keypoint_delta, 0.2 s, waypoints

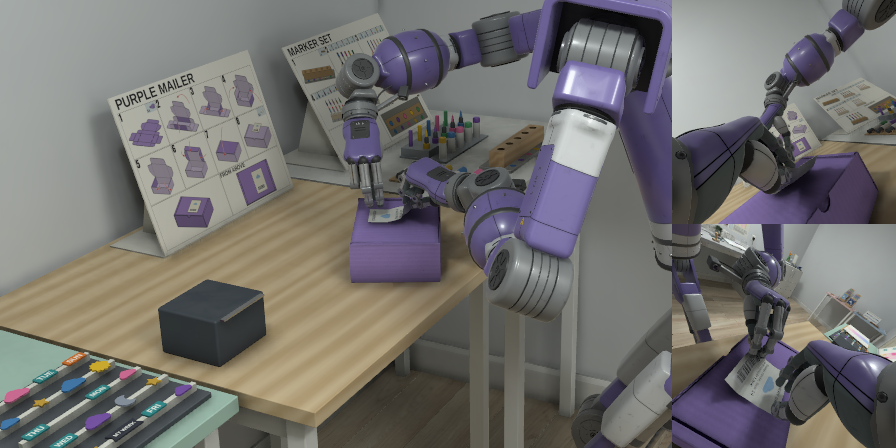R 36 667 1876, 7 100 -2, -8 -2 -100, 22, tips 15 29 124, 24 65 125, 6 65 125, -10 41 66. L 102 661 1828, -36 71 60, 56 68 -48, 0, tips 14 -43 122, 24 -51 125, 7 -55 125, -10 -43 56. Base. Camera 1548, -2 36 93, 100 5 0

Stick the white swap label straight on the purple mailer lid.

R503513493501500502500500493t500500500i500500500m500500500r500500500 L500500500t502486494i496509496m499507497r500500500 B500500500
